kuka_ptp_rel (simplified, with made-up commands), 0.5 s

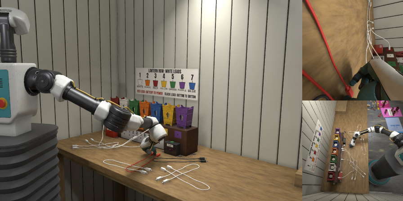R joints -7 64 77 115 -46 -124, 425 -543 13, 61 -20 -77, 30 95 0, 11, tips 15 28 124, 15 66 125, 6 44 74, -10 41 66, -22 39 59. Torso joints 415. Base. Camera -1012 -852 530, 97 21 -14, 21 -98 0

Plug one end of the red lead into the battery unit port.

PTP_REL {A1 0.30, A2 -0.24, A3 -0.35, A4 -0.16, A5 -0.29, A6 -0.15}
GRIP(2.5)
SET_thumb({thumb_x -0.2, thumb_y 5.7, thumb_z 0.0})
SET_index({index_x 1.4, index_y -7.7, index_z 0.0})
